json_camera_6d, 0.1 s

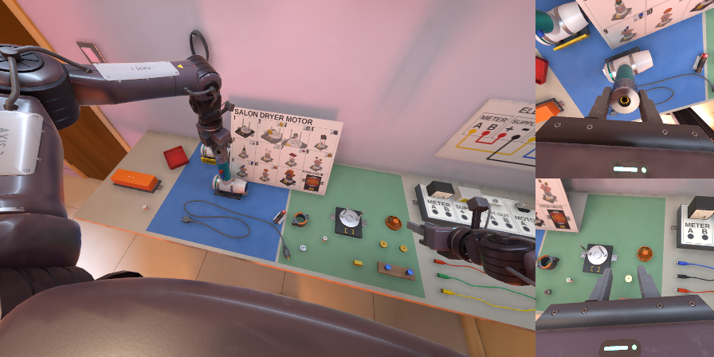R 426 133 557, 2 -4 100, 100 3 -2, 39. L -169 -86 708, -1 58 81, 78 51 -36, 42. Base. Camera 756, 0 -59 -81
{"right": {"position": [0.426, 0.133, 0.557], "rotation": [0.032, -0.999, -0.037, 0.999, 0.033, -0.023], "gripper": 0.039}, "left": {"position": [-0.169, -0.086, 0.708], "rotation": [0.626, -0.631, 0.458, 0.780, 0.511, -0.361], "gripper": 0.042}, "base": [0.000, 0.000, 0.000]}

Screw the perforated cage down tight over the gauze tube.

{"right": {"position": [0.426, 0.133, 0.557], "rotation": [0.031, -0.999, -0.036, 0.999, 0.032, -0.024], "gripper": 0.039}, "left": {"position": [-0.170, -0.086, 0.709], "rotation": [0.664, -0.604, 0.440, 0.748, 0.542, -0.384], "gripper": 0.038}, "base": [0.000, 0.000, 0.000]}
